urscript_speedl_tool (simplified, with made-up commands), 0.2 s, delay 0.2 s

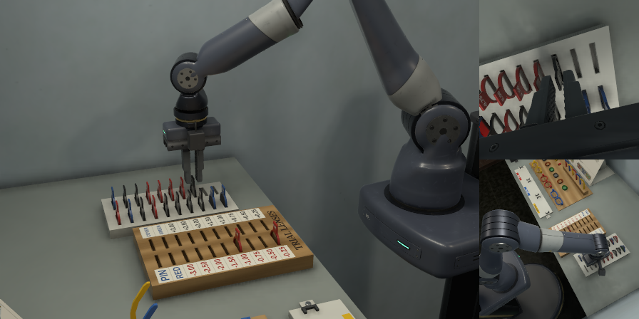R -97 548 1125, 0 100 0, 95 0 32, 13. Camera 609, 0 41 91, 100 0 0

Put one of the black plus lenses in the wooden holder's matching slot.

speedl(in_tool([0.002, -0.001, 0.000, 0.01, 0.01, -0.02]), a=5)
rq_move(225)
